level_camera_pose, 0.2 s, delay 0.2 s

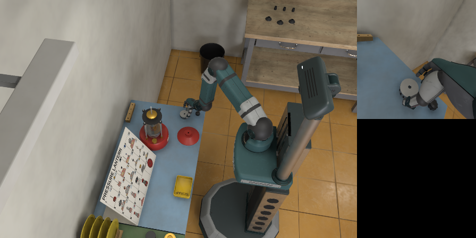R 42 1711 1279, -34 94 -6, -19 0 98, 46, tips 16 5 124, 15 88 125, 7 44 74. Base. Camera 1763, 0 81 58, 100 0 0
R510928570466594494481500598046t500500500i500500500m500500500 B500500500

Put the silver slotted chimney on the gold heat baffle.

R511929571466594494482500598046i499501500m500500499
